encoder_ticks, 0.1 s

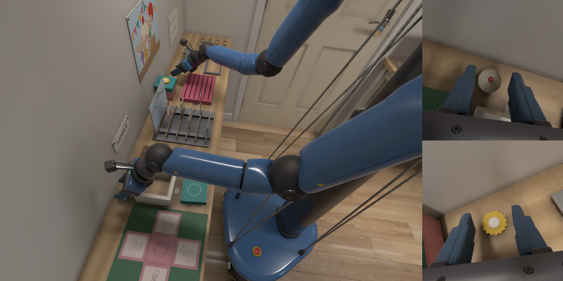R joints 47 12 69 27 -39 143, 508 -591 54, 66 -31 -68, -42 -91 0, 49. L joints -18 17 68 -12 -50 -160, 648 70 67, 60 -3 -80, -4 -100 0, 44. Torso joints 782. Base. Camera 434 403 724, -9 -62 -78, -100 6 7
2588,2181,2829,2350,1605,3675,49,1845,2244,2821,1911,1483,230,44,782,0,0,2048

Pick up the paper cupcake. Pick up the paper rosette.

2578,2224,2717,2384,1671,3636,49,1849,2272,2719,1899,1556,246,44,782,0,0,2048
